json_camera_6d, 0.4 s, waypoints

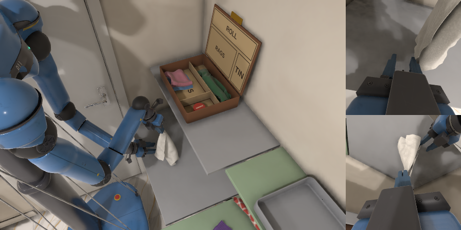R -59 74 1173, 34 53 78, -88 -12 46, 2. L -108 191 1372, 78 7 62, 42 67 -61, 39. Base. Camera 1196, -5 -65 -75
{"right": {"position": [-0.059, 0.074, 1.173], "rotation": [-0.341, 0.841, -0.421, -0.878, -0.125, 0.462], "gripper": 0.002}, "left": {"position": [-0.108, 0.191, 1.372], "rotation": [0.462, -0.735, -0.497, 0.418, 0.674, -0.609], "gripper": 0.039}, "base": [0.000, 0.000, 0.000]}

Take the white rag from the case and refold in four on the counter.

{"right": {"position": [-0.059, 0.074, 1.173], "rotation": [-0.341, 0.841, -0.420, -0.878, -0.126, 0.461], "gripper": 0.000}, "left": {"position": [-0.100, 0.207, 1.362], "rotation": [0.459, -0.739, -0.494, 0.426, 0.670, -0.608], "gripper": 0.039}, "base": [0.000, 0.000, 0.000]}
